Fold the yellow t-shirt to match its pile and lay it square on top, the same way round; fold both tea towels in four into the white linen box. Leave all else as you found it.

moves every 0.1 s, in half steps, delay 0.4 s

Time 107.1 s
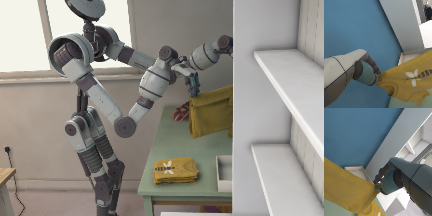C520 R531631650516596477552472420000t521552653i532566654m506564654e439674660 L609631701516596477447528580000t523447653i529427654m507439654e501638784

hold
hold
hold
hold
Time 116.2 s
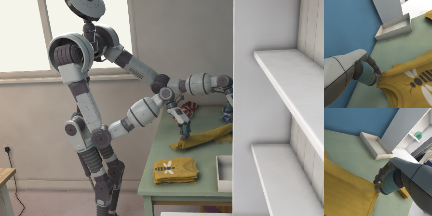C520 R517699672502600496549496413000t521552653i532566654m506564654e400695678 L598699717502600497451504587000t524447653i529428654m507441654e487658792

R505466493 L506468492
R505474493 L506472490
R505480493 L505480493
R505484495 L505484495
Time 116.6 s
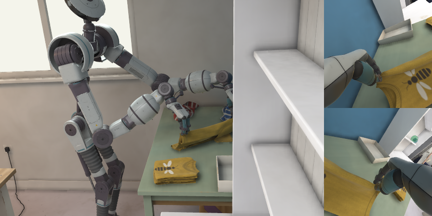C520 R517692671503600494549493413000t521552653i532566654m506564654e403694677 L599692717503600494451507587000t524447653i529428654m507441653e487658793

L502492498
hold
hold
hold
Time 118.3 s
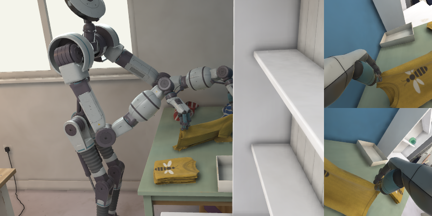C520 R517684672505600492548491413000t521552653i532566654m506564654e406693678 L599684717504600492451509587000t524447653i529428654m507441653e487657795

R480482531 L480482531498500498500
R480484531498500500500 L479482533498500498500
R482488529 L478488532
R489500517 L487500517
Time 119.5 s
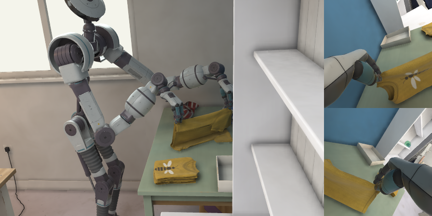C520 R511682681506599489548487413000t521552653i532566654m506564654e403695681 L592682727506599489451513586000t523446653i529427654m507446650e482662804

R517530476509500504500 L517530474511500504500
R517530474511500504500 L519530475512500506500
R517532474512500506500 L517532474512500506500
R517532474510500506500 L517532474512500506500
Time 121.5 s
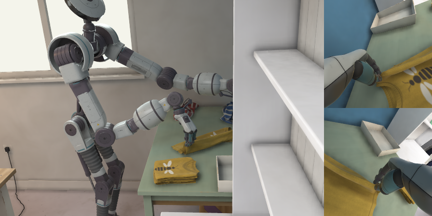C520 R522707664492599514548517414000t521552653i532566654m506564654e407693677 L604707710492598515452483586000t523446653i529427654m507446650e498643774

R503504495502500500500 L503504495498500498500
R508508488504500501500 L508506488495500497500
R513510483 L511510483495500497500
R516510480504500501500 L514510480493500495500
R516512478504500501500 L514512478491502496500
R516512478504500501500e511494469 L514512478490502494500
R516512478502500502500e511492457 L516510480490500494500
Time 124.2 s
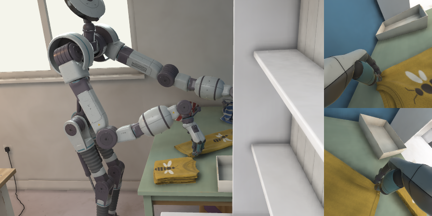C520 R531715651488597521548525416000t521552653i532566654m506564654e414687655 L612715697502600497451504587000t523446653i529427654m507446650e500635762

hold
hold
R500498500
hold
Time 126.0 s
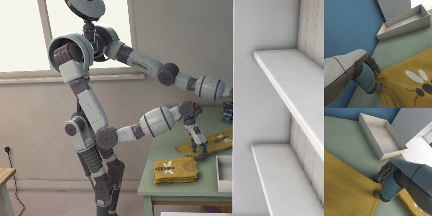C520 R533716649488597521548524415032t522532653i529584655m506584654e415685650 L614716696504600494451507587033t521469653i530416654m506416654e501632760

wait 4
R502492500498500498500 L502492500498500500500
R502478498493500495500 L503478497498500498500
R502462498490500494500 L505462495495500497500
R499454496488498492500 L501454496495500497500
R499448496486492491500 L500448502495496497500
R495446495486482491500 L494448508498492498500
R490448494488474490500 L487450513498490500500
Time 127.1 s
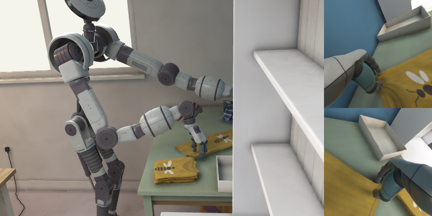C520 R533713649490598518548521415031t522532653i529584655m506584654e415685649 L614713695504600493451508587032t521468653i530416654m506416654e500635762

R486450493492472490500 L482450519498490500500
R482456492492474492500 L475454524498490498500
R480460494492476494500e471492455 L470460529498490498500
R478464495492478494500 L469466534498490500500
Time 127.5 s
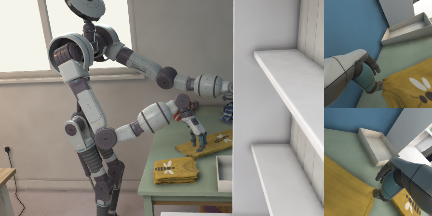C520 R533702648495600507556509418031t522532653i529584655m506584654e412684644 L614702695506599491448511585032t521468653i530416654m506416654e496644770

R478468495494478493500 L467468536498490500500e475534553
R478474495494480493500 L467474534498492500500e477528554
R478478495495484495500 L468480532498494500500e480524548
R481486496495488497500 L474486529498494502500
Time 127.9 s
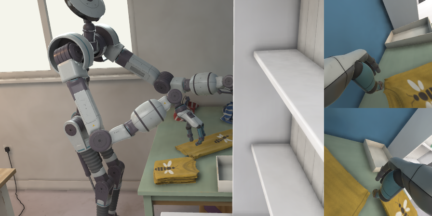C520 R530693646501600500571500430031t522532653i529584655m506584654e406682635 L608692700508599490442513580032t521468653i530416654m506416654e490654780

R485488497497490497500 L481488523
R491492498 L487494515500498500500
R496498499500496500500 L493498506
R500500500500498500500
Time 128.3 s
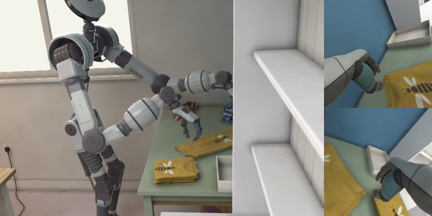C520 R525687645505600496580493440031t522532653i529584655m506584654e400681629 L602687707509599489437515577032t521468653i530416654m506416654e486660790

hold
hold
hold
R520502506500492500500t500498500i500501499m500502500 L480500502500494502500t500502500i500498500m500498500
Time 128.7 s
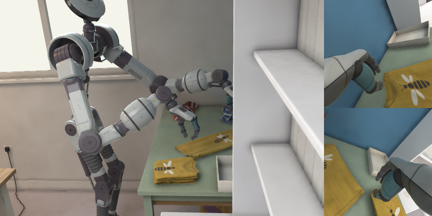C520 R523686644507600495582492444031t522532653i529584655m506584654e398681627 L599686710510599489436515576032t521468653i530416654m506416654e484661793

R540502514500482500500t500494500i500505499m500505500 L460500503500488502500t500506500i500494500m500494500
R553500519498474502500t500491500i500508500m500508500 L444502506502484502500t500508500i500492500m500492500
R558500522498470502500t500493500 L438500508503482503500
R563500523500468502500 L438500506501480504500
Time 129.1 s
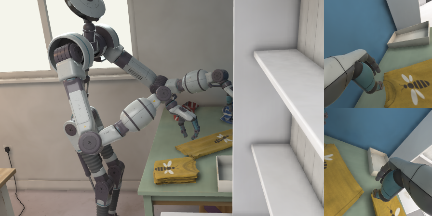C520 R524686644507600495582491444031t522532653i529584655m506584654e399680627 L599686710509599489436514575032t521468653i530416654m506416654e483662793

R560504521500466502500 L437504504501478504500
R558504522500466502500 L441504501503478503500
R554504523502466500500 L443504501503480503500
R550504522502466500500 L447504500503480505500
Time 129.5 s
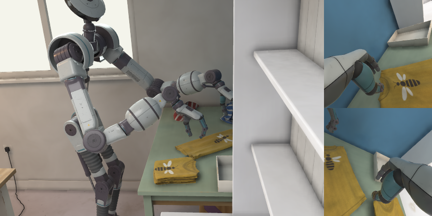C520 R535686648506600495592493461047t521524653i529592655m506592654e408677626 L587686711509599491427513567047t521475653i530408654m506408654e474670797

R548506522500464502500 L451508501503480505500
R544506523500464502500 L454506498503478503500
R542506521502466502500 L456508498501478504500
R537508520502466502500 L460508497503480503500
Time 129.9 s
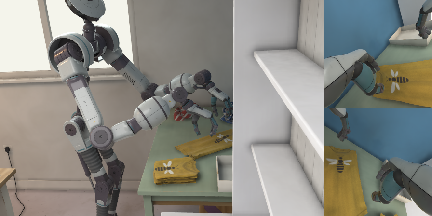C520 R547687653506600497599494484048t521524653i529592655m506592654e416672624 L575687712508599493417511555048t521476653i530407654m506408654e465677798

R535510521500466500500 L464510496503480503500
R533510519500466500500 L468510493503480503500e487508495
R529512520500466502500 L470512493503480505500e498502509
R527512519500466502500 L474510496503480503500e496502501
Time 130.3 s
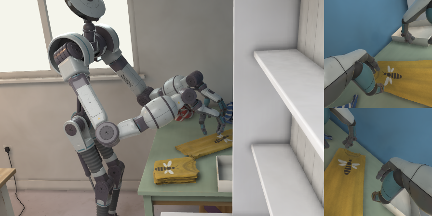C520 R556689657504600498600496509048t521524653i529592655m506592654e424667623 L565688712506600494409508541048t521476653i530408654m506408654e458682795

R525514519502466502500 L476514493501480504500e489508488
R520514518502466502500 L477514491501480504500e496502493
R519514518500466502500 L479516488503478503500e508494500
R518514516500466502500 L484516491503478503500e507496496
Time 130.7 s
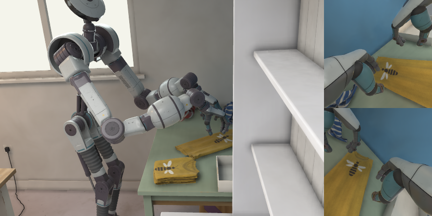C520 R563691661503600499594497533048t521524653i529592655m506592654e431662624 L558690711505600497404505528048t521476653i530407654m506408654e456683795

R514518517501466504500 L488518490503480503500e509496494
R512520516501466504500 L489520488503480503500e514492497
R510518518500468502500 L493518487503480503500e512492491
R506530517500478502500 L495530487501480504500e510494490
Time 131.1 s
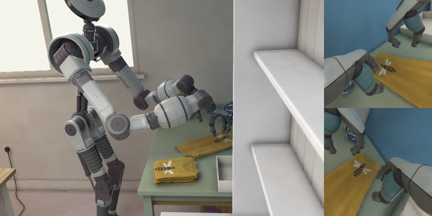C520 R567693665502600500583498556048t521524653i529592655m506592654e438658626 L553693709503600498401503512048t521476653i530407654m506408654e455683794

R500546518498490502500 L496544484500480502500e511496493
R497550515500500500500 L503550487500482502500e506498492
R494552512500508500500 L508552488500486500500e507496496
R494548508500510500500 L506548488500490500500e514490507
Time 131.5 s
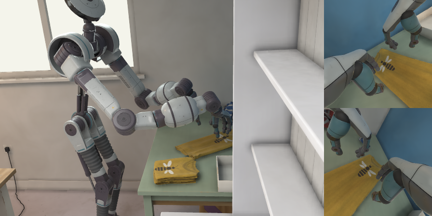C520 R570698669501600500568499574048t521524653i529592655m506592654e445655629 L551697707500600500400500497048t521476653i530407654m506408654e458682792

R495538507500508500500 L505538493500494500500e512492508
R497518505500504498500 L503520497
hold
R500500500
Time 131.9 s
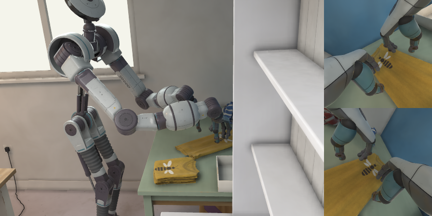C520 R569709672499600500568500573048t521524653i529592655m506592654e443658632 L552708704499600500401499485048t521476653i530407654m506408654e460681792

hold
R500502500
hold
hold
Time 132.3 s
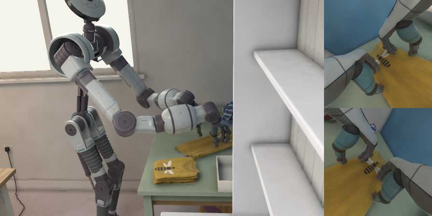C520 R568712673500600500570500571048t521524653i529592655m506592654e442660633 L552712703499600500401499484048t521476653i530407654m506408654e460681792

R500500500
hold
hold
R500506502 L500506498
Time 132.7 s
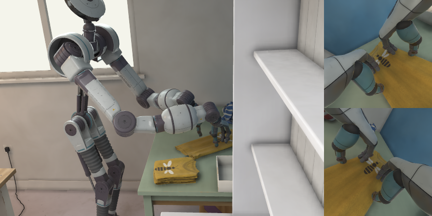C520 R568713673500600500570500571048t521524653i529592655m506592654e442660633 L552712703499600500401499484048t521476653i530407654m506408654e460681792

R500510502 L500512498
R498514502 L500516498500498498500
R498512500 L502516500
R498512502 L500514498
R498510502 L500510500
L500506500
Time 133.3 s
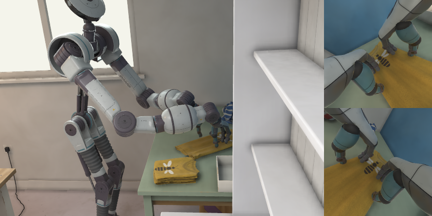C520 R568714673500600500570500571048t521524653i529592655m506592654e442660634 L552714703499600500401499484048t521476653i530407654m506408654e460681792

hold
hold
hold
hold
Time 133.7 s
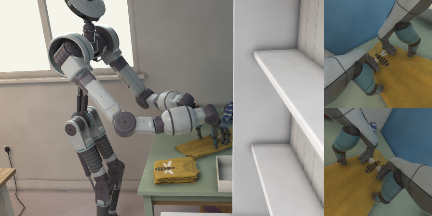C520 R568716673500600500570500571048t521524653i529592655m506592654e441661634 L552716703500600500401500483048t521476653i530407654m506408654e459682792

hold
R502498500
hold
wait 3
R500502500 L500502500
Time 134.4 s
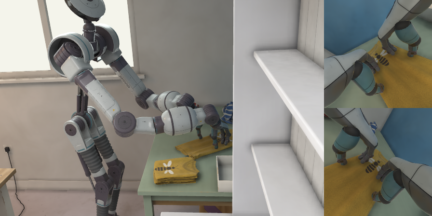C520 R568716673500600500570500571048t521524653i529592655m506592654e442661634 L552716703500600500401500483048t521476653i530407654m506408654e459682792

R500506500 L500506500
R500508500 L500508500
R500506500 L500508500
R500506500 L502506500
R500508500 L500506500
R500508500 L500506500
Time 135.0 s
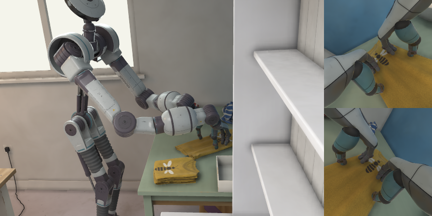C520 R568717673500600500570500571048t521524653i529592655m506592654e442661634 L552717703500600500401500483048t521476653i530407654m506408654e459682792

R500506500 L500506500
R500508500 L500508500
Ri501501500
hold
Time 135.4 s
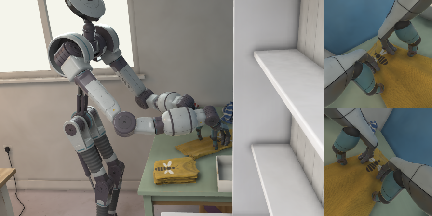C520 R568718673500600500570500571048t521524653i529592655m506592654e442661635 L553719703500600500401500483048t521476653i530408654m506408654e458682792

Li500500501
R500506498t500500501
Rm500501500 Lt500501501
Lm499499501
hold
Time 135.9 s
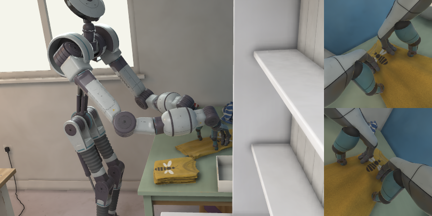C520 R568719673500600500570500571048t521523653i530592655m506592654e442661635 L553719703501600500401501483048t521476653i530408655m506408654e458682792

Rt500503500i500499500m500499501 Lt500498500i500503500m500501501
Rt500506499i500495500m500496500 Lt500494500i500507500m500505500
Rm500495500
Rt500506500i500495500m500495500 L500506500t500494500i500507500m500505500
Ri500495500m500495500 Lt500494499i500507499m500505500
Ri500495500m500495500 Lt500494499i500508499m500505500
Rt500505500i500495500m500495500 Lt500495499i500507499m500505500
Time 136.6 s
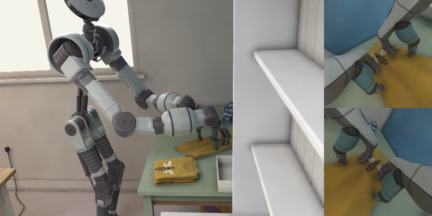C520 R568718673500600500570500571043t521526653i530590655m506590654e442661635 L553719703501600500401501483042t521473654i530411655m506410655e458682792

Rt500506500i500495500m500495500 Lt500496500i500505500m500505500
Rt500506500i500495500m500495500 Lt500497500i500505500m500504500
Rt500506500i500495500m500495500 Lt500497500i500505500m500504500
Rt500506499i500494500m500495500 Lt500496500i500506500m500504500
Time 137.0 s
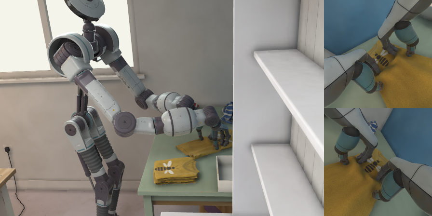C520 R568718673500600500570500571034t521530654i530584655m506584654e442661635 L552719703501600500401501483029t521467653i530419655m506417654e458682792

Rt500507499i500494500m500495500 Lt500495500i500506500m500504500
Rt500506500i500494500m500495500 L500508500t500495500i500506500m500504500
Ri500494500m500495500 Lt500495500i500507499m500504500
Rt500505500i500494500m500495500 Lt500495500i500507499m500504500
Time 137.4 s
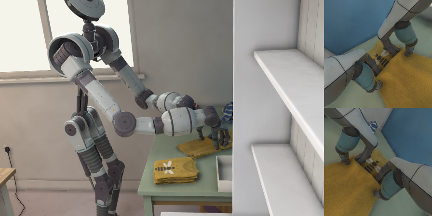C520 R568718673500600500570500571023t521535654i530578655m506579654e442661635 L553719703501600500401501483021t521464653i530424655m506422654e458682792

Rt500507500i500493500m500495500 Lt500494499i500507499m500504500
Rt500507499i500493499m500495499 L500506500t500494500i500506500m500504501
Rt500508499i500492499m500494500 Lt500494499i500501499m500505500
Rt500503499i500492499m500494500 L500508500t500493500m500505500
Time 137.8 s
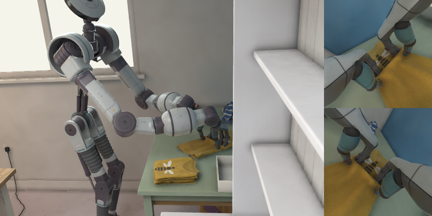C520 R568718673500600500570500571012t521540654i530572655m506573655e442661635 L553719703501600499401501483011t521460654i530430655m506427654e458682792

Ri500497499m500494500 Lt500498499i500500499m500506499
R500510498t500505499i500497499m500498499 Lm500506499
Rt502517495i499490496m500495497 Lt501486496i500508498m501505498
R499508496t503529490i499483493m501492495 Lt502474491i499515494m501507496
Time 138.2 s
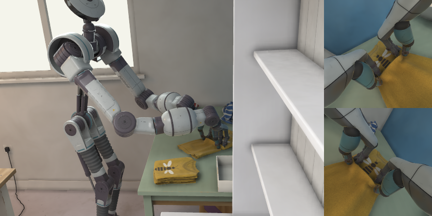C520 R568718673500600500570500571003t521544654i530567656m506568655e442661635 L553719703501600499401501483005t521457654i530433655m505431655e458682792

Rt504537485i498478490m501489494 Lt504465486i499520491m501510494
hold
hold
R500508498 Lm501510495
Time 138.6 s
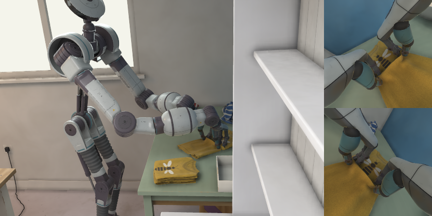C520 R568718674500600500570500571001t521542654i530562655m506566655e442661635 L553719703501600500401500483002t521456654i530433655m506434655e458682792

hold
hold
hold
L500510500
hold
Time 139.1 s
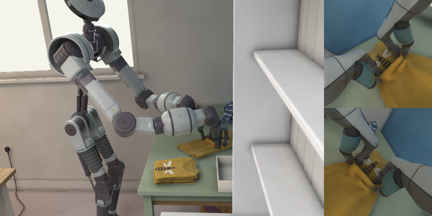C520 R568718673500600500570500571000t521544654i531563655m506566655e442661635 L553719703501600500401500483001t522455654i530434655m506433655e458682792

R500510498 L500508502
hold
hold
hold
L500510500
R502508498
L500508500
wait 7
R500506498
R500498498 L500498502
R501486496 L500486502
R501472496 L500472502
R502462498 L500462500502502500500
R500460500 L498462500
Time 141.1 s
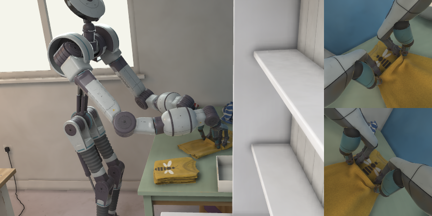C520 R568718674500600500570500571000t521544654i531563655m506566655e442661635 L553718703500600500401500483001t522455654i530434655m506433655e458682792

R500462500500500502500 L496462501
R500462498 L498460502500500502500
R500464498 L500460502
R500466498 L500464500e516490500
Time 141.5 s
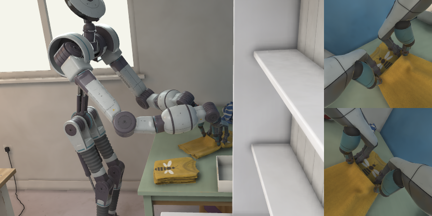C520 R568711673500600500570500571000t521544654i531563655m506566655e442660633 L553711703501600500401501484001t522454654i530434655m506433655e460681791

R500470498 L498470500
R500476498 L498476502
R500482500 L498482500
R500490498 L500490500
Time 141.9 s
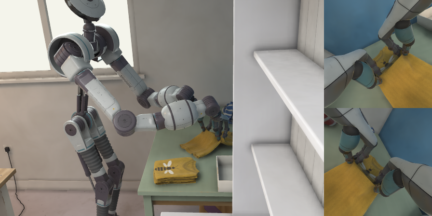C520 R568702673500600500570500571000t521544654i531563655m506566655e443658631 L553703703500600500401500484001t522454654i530434655m506433655e462680791

hold
hold
hold
hold
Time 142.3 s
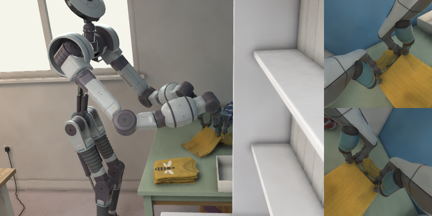C520 R568698673500600500570500571000t521544654i531563655m506566655e443656630 L552698703500600500401500484001t522454654i530434655m506433655e464679791

hold
R500502500
hold
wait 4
R500484500 L500484502
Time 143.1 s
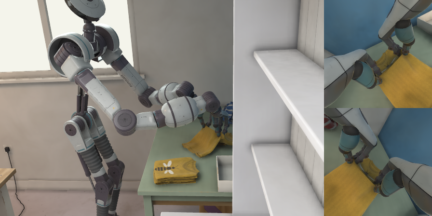C520 R568698673500600500570500571000t521544654i531563655m506566655e443656630 L552698703500600500401500484001t522454654i530434655m506433655e464679791

R500466500502500498500 L500466502502500498500
R500448500 L500448500
R498446502503498497500 L498446498502500498500
R500440502503498495500 L498440500503500497500
R500438500 L498438500503500497500e526480496
R500436500501500496500 L500436500503500495500
R500434500503500495500 L500438500
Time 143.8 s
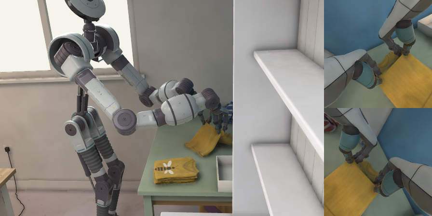C520 R568691673501600501570499571000t521544654i531563655m506566655e444655628 L553690703501600501401502483001t522454654i530434655m506433655e466677789

R495438497503502495500 L499440496503502497500
R496438493503502495500 L498438492503504495500
R495440485503504495500 L497440486503504495500
R492442475503504495500 L498442480503504495500
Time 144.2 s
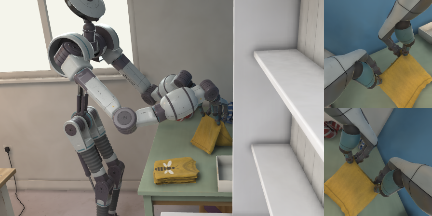C520 R568677673505600502570495571000t521544654i531563655m506566655e445652626 L553677703505600503402505483001t522454654i530433655m506433655e471673788

R489446468503504493500 L495446470503506495500e528476477
R487450460503504495500 L492450463503506493500e527474473
R486458454503506495500 L489460459503506493500
R483466451503508493500 L488466456503508493500
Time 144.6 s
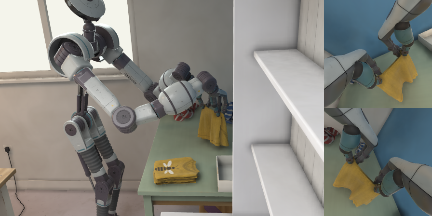C520 R567665671508600504571491570000t521544654i531563655m506566655e444649622 L552665701508600504401509486001t522454654i530433655m506433655e476669784

R476480448503510495500 L487478452503510495500
R471488445501514496500 L483486451502514498500
R467492446502514498500 L481492453502516498500
R464492449502514498500 L479492453501516496500
